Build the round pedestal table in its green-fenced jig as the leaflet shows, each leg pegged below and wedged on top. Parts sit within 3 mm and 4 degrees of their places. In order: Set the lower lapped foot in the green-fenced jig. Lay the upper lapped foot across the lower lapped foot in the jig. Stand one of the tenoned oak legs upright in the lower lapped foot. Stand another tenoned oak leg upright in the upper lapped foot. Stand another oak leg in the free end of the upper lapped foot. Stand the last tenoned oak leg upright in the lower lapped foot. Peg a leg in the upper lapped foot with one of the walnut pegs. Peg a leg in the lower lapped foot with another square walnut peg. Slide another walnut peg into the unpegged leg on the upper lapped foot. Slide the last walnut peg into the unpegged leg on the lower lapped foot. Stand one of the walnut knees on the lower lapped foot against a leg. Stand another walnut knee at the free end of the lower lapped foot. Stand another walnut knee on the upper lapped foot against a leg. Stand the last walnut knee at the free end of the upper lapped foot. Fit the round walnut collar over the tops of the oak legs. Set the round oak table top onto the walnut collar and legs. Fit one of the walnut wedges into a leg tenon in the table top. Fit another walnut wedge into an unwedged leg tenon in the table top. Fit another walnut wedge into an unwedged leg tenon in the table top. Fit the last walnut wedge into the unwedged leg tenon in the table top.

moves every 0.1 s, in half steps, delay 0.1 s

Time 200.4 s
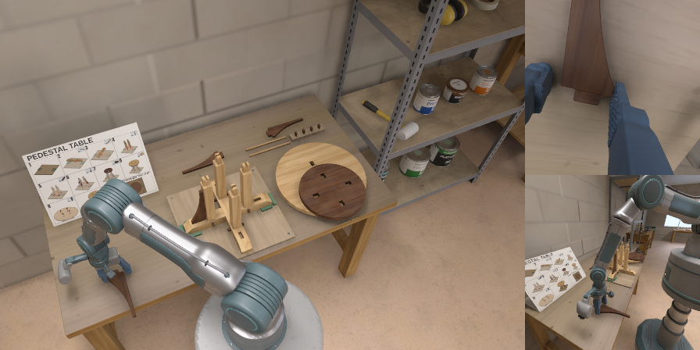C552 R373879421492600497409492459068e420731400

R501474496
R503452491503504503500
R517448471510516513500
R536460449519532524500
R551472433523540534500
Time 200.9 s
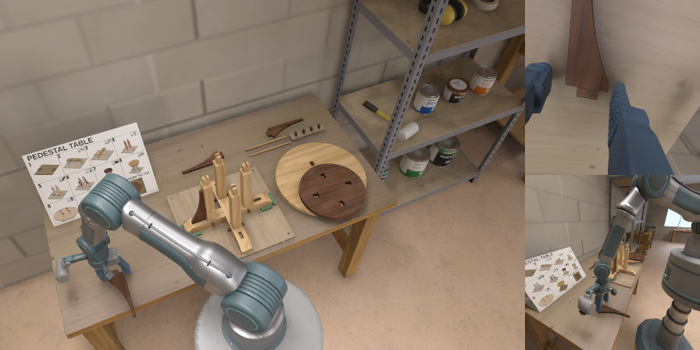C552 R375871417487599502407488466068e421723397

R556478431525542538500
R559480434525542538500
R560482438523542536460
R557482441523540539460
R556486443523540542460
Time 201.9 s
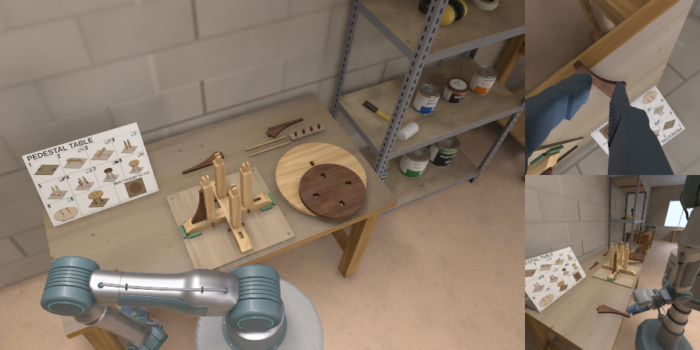C552 R400864387447560561432428512026e408732348

R518520470522530549500
R514526477522528549500
R511528483522528549500
R508530491520528551500
R506528497520526548500
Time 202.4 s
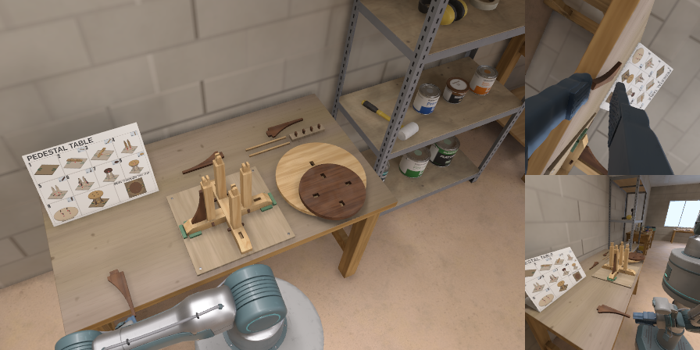C552 R404871381447521582473404508026e411763319

R506522500516520538500
R506516503512516528500
R504508501504508515500
hold
hold
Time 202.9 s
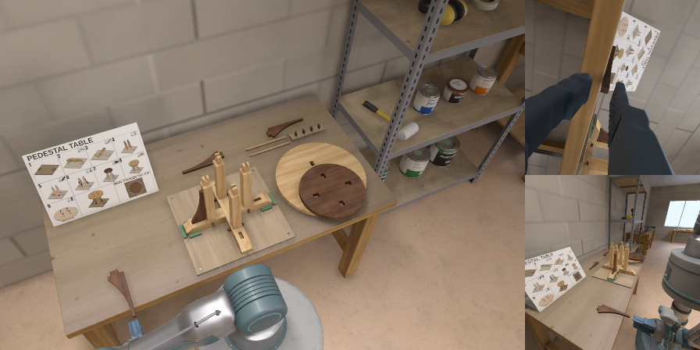C552 R405875381457499590500400499026e417783315

hold
hold
R500498500
hold
R500498500
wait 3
R495496523500502500500
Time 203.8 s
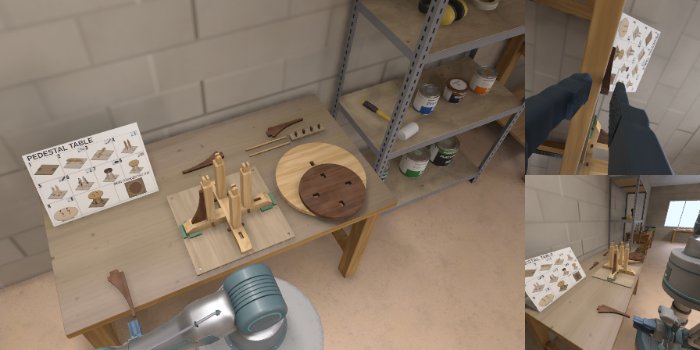C552 R404875381457500590500400499026e416783315

R486494545
R481496557500504500500
R481498551
R485500538
R490502527
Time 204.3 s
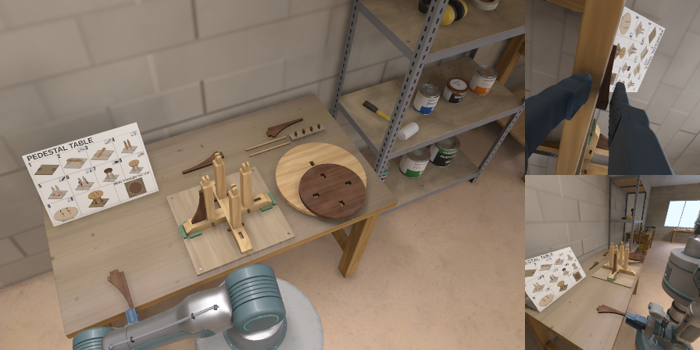C552 R400875392459500591499400499026e412782327

hold
R500498503
hold
R501496501500500500480
hold
hold
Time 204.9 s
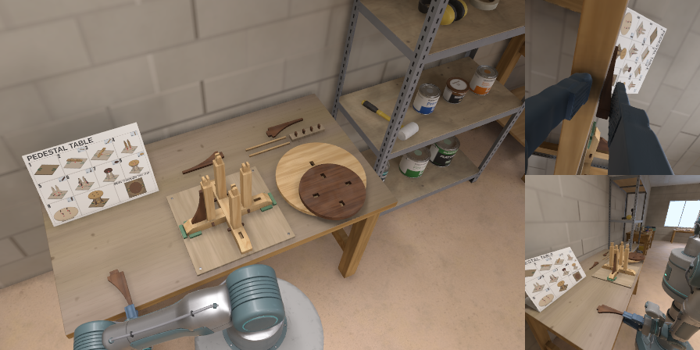C552 R399876394459500591499400500024e411782331

R501498499
hold
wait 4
R504496499
hold
hold
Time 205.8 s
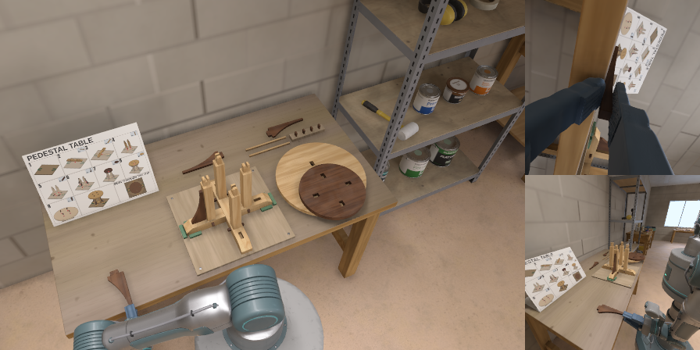C552 R399876394459500591499400500011e411782331

hold
R501476499
R500450500501498499500
R489422506504492484500
R475404514510484470500
R461396520511476457500
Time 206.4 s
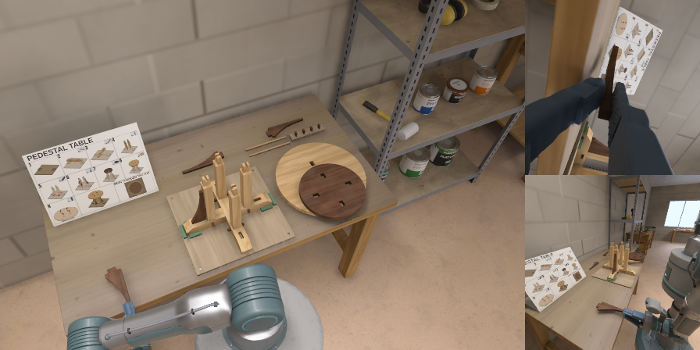C552 R398867395456501590495400499011e409773332

R456396525513472449500
R454400525515468445500
R454402525516468446500
R455404526515466447500
R456406525513466446500
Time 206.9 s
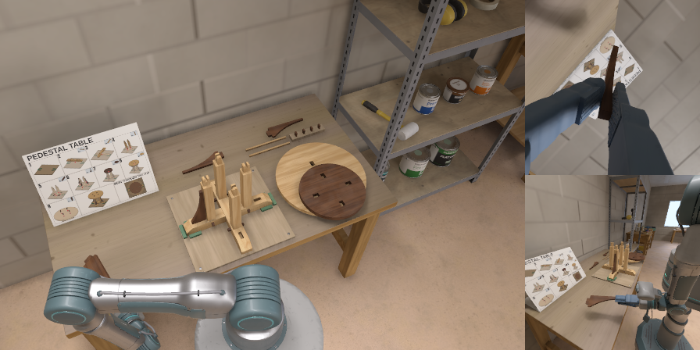C552 R386842401439517578453413482011e406738349

R458408526513466446500
R458408526513466446500
R459408527513464446500
R462408527512462448500
R464410529511460449500
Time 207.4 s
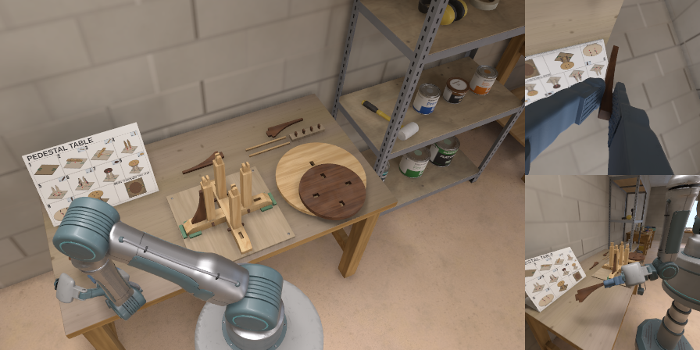C552 R375819408432541561428448455011e423698367

R465410527511460449500
R466412529511460452500
R471416527509460456500
R478430523507464465500
R485446516504472473500
